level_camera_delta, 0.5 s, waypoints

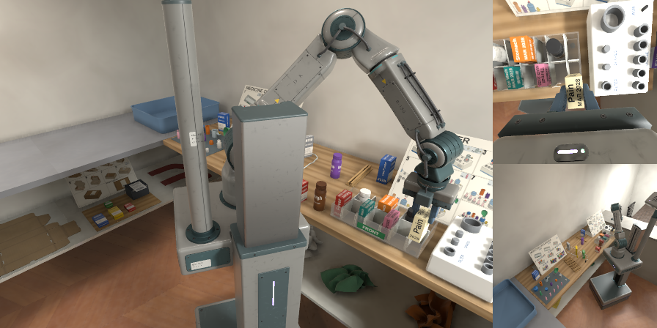R 473 505 639, 18 97 16, 70 -1 -72, 29. Base. Camera 1450, -1 46 89, 100 2 0

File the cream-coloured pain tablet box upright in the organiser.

R500502501500500500495 B500500500
